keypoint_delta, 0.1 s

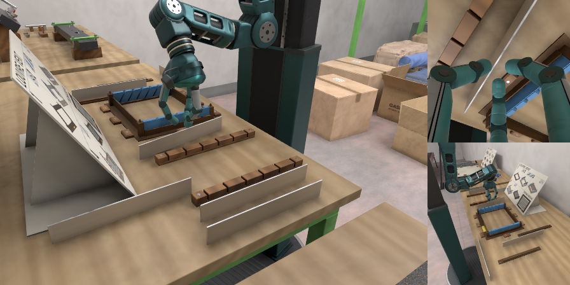R -73 333 749, -6 100 0, -67 -4 74, 21, tips 0 -19 153, 16 9 152, -16 9 153. Base. Camera 399, 0 47 88, 100 -1 0

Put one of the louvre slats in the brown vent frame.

R500501500503500497497500503t500500500i500500500m500500500 B500500500
